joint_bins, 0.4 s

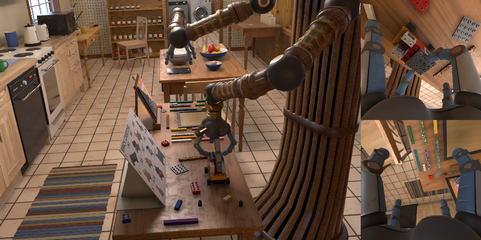R joints 29 66 79 95 -66 -102 -130, 259 -852 1075, 0 0 -100, 98 18 0, 195, tips 0 -110 179, 109 0 179, 0 109 179, -109 0 179. L joints 29 73 -120 110 64 -69 -111, 500 34 862, -2 0 -100, 93 -36 -2, 55, tips 0 35 167, 128 0 172, 0 -39 170, -125 0 173. Torso joints 483. Base. Camera 1150 1199 1598, -36 -85 -39, -91 41 -4

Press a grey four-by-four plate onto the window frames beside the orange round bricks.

128 128 128 128 128 128 129 255 128 128 128 128 128 128 128 128 128 128 128 128 128 128 129 127 130 128 126 92 128 132 130 134 128 123 128 127 130 119 128 121 128 128 128 128
